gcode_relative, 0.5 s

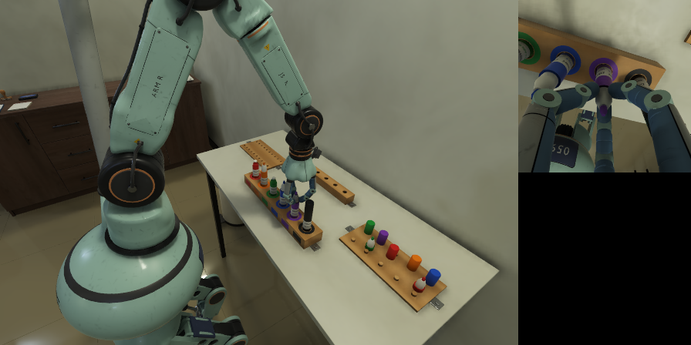R 357 -65 115, 0 0 -100, -21 -98 0, 14, tips 0 -15 146, 12 7 146, -14 8 146. Base. Camera -7 -508 609, 39 72 -58, 87 -49 -2

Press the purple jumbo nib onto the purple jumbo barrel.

G91 G1 X0.0 Y0.0 Z7.0 A0.0 B0.0 C0.0 S34.0
M100 (thumb) 0.0 -11.6 0.3
M100 (index) 10.7 6.1 1.4
M100 (middle) -8.7 5.2 1.4
